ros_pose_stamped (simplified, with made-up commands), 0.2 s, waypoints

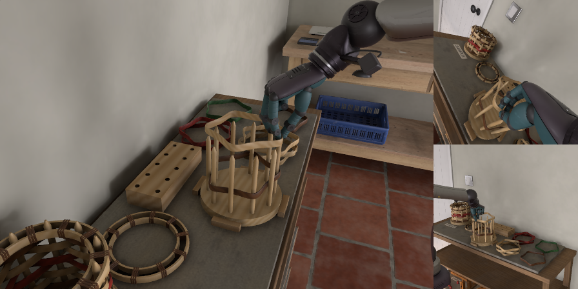R 488 43 198, 8 4 -100, 88 46 9, 0, tips 16 40 123, 25 51 124, 7 51 125, -10 42 57, -22 41 51. Base. Camera 390 637 525, 31 -80 -52, -93 -36 1
pose: {position: {x: 0.4880, y: 0.0433, z: 0.1976}, orientation: {x: 0.517, y: 0.855, z: 0.036, w: 0.024}}
gripper: {position: 0.0000}
thumb: {thumb_x: 0.0160, thumb_y: 0.0397, thumb_z: 0.1234}
index: {index_x: 0.0253, index_y: 0.0510, index_z: 0.1243}
middle: {middle_x: 0.0070, middle_y: 0.0508, middle_z: 0.1252}
ring: {ring_x: -0.0104, ring_y: 0.0420, ring_z: 0.0565}
little: {little_x: -0.0219, little_y: 0.0415, little_z: 0.0514}
base: {forward: 0.0000, left: 0.0000, turn_left: 0.000}

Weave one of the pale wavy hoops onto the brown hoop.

pose: {position: {x: 0.4880, y: 0.0437, z: 0.1967}, orientation: {x: 0.518, y: 0.854, z: 0.036, w: 0.027}}
thumb: {thumb_x: 0.0204, thumb_y: 0.0761, thumb_z: 0.1025}
index: {index_x: 0.0189, index_y: 0.0353, index_z: 0.1161}
middle: {middle_x: 0.0040, middle_y: 0.0316, middle_z: 0.1132}
ring: {ring_x: -0.0101, ring_y: 0.0419, ring_z: 0.0565}
little: {little_x: -0.0213, little_y: 0.0410, little_z: 0.0517}
base: {forward: 0.0001, left: 0.0000, turn_left: 0.000}
